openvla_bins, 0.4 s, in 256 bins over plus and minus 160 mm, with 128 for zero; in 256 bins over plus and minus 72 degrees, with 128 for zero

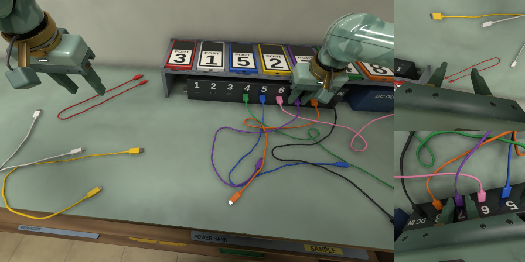R 295 -92 536, 3 40 91, -100 -7 6, 26. L -244 -95 404, 3 40 92, -100 -7 6, 55. Base. Head 6 52. Camera 1229, 0 -62 -78

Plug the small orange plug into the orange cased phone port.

122 128 111 128 126 125 51 128 128 128 128 128 128 127 128 128 128 128 128
